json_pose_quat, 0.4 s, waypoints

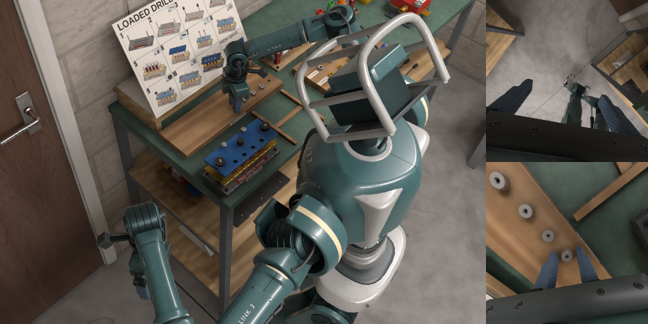R 516 -255 35, 0 0 -100, -82 57 0, 30. L 303 382 186, 0 0 -100, 39 -92 0, 110. Base. Camera -129 747 1286, 31 -52 -79, -83 -56 4
{"right": {"position": [0.516, -0.255, 0.035], "rotation": [0.001, 0.464, -0.886, 0.001], "gripper": 0.030}, "left": {"position": [0.303, 0.382, 0.186], "rotation": [0.001, -0.980, -0.200, -0.001], "gripper": 0.110}, "base": [0.000, 0.000, 0.000]}

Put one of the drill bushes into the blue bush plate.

{"right": {"rotation": [-0.003, 0.464, -0.886, 0.000], "gripper": 0.008}, "left": {"position": [0.303, 0.383, 0.186]}}
